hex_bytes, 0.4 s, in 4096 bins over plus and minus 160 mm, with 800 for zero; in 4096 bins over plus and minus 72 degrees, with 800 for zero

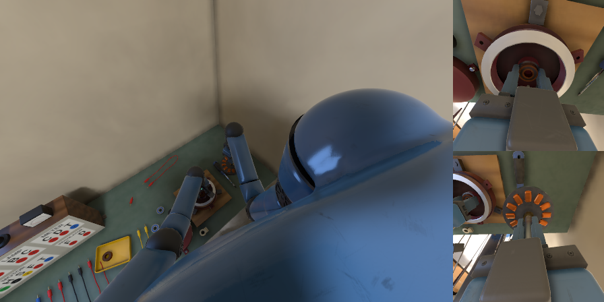R 30 757 462, 0 100 0, 65 0 76, 16. L -137 900 334, 0 100 0, 79 0 62, 39. Base. Camera 951, 0 83 56, 100 0 0

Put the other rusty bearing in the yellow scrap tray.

800800800800800800E968067F169C800800800AE1800800800
